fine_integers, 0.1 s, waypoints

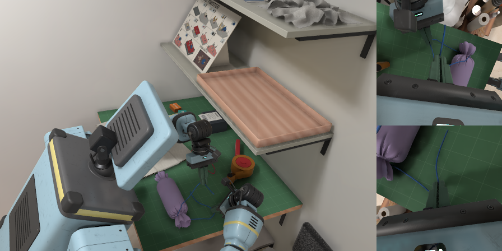R 552 -72 852, -31 52 -79, 86 51 0, 2. L 513 -25 983, 1 -36 -93, -100 -2 0, 2. Base. Camera 25 -762 1861, 39 72 -58, 90 -43 7
55236,-7240,85249,-12496,-22089,-4266,179,51330,-2497,98272,20388,-20067,3839,198,0,0,0

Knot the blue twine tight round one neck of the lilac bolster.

55238,-7246,85708,-12496,-22087,-4260,2,54684,238,89865,21896,-18826,3982,0,43,-30,-7
